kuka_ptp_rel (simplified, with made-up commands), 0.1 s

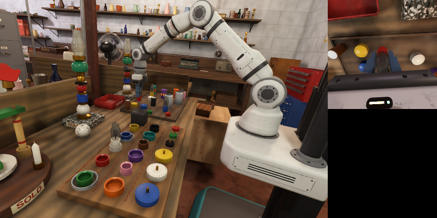R joints 6 44 82 0 55 -17, 682 -70 66, -1 0 -100, 18 -98 -1, 28. Torso joints 384. Camera 167 747 340, 37 -86 -35, -90 -42 9

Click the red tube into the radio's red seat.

PTP_REL {A1 -1.09, A2 -1.92, A3 1.03, A4 0.02, A5 0.87, A6 1.08}
GRIP(0.5)
